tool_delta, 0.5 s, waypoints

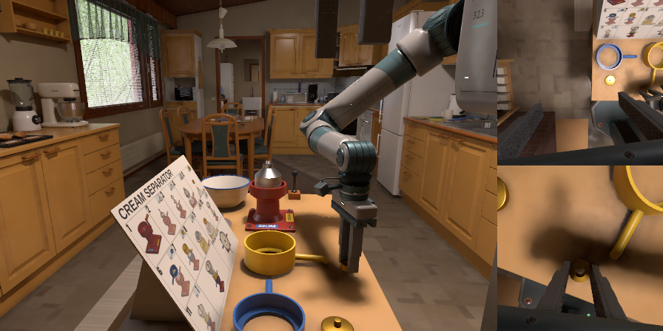R 235 413 696, 0 100 0, -17 0 99, 34. L 99 -45 352, 0 100 0, -6 0 100, 128. Base. Camera 449, 0 24 97, 100 1 0

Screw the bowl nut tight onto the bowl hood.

R546646388500500505467 L500500500 B500500500
